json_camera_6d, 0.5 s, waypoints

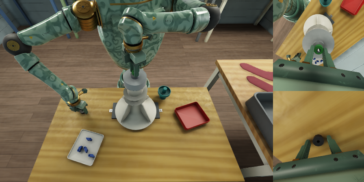R -364 133 862, -1 58 82, 95 25 -17, 52. L -9 -87 573, 2 59 81, 50 70 -52, 26. Base. Camera 794, -1 -59 -81
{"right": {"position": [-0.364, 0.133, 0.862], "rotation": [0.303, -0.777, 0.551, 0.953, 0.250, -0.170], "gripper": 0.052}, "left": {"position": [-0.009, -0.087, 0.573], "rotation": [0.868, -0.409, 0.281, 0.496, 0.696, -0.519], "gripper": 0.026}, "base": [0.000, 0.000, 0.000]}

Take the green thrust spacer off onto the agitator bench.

{"right": {"position": [-0.323, 0.085, 0.778], "rotation": [0.312, -0.773, 0.552, 0.950, 0.256, -0.178], "gripper": 0.063}, "left": {"position": [0.031, -0.121, 0.547], "rotation": [0.868, -0.411, 0.277, 0.496, 0.699, -0.515], "gripper": 0.017}, "base": [0.000, 0.000, 0.000]}
